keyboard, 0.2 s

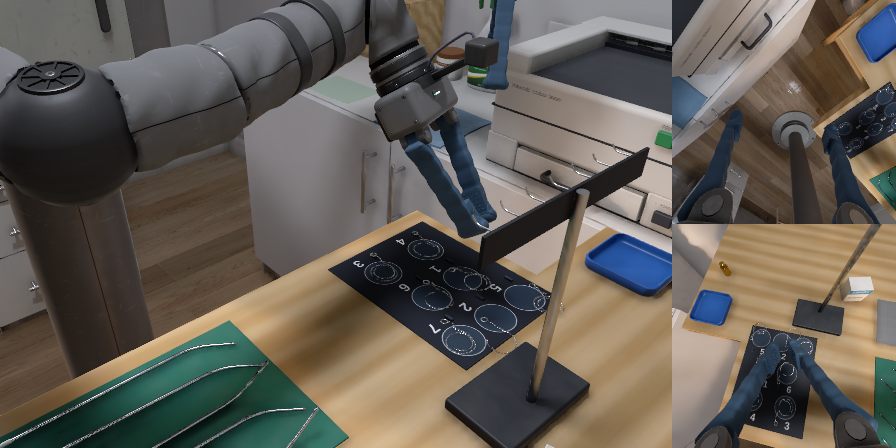R 149 351 552, 46 82 -34, -50 -8 -86, 13. L 233 288 875, 0 100 0, -19 0 -98, 124. Camera 477, 0 54 84, 100 1 0

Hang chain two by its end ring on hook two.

R> d10 f32 s14 z2
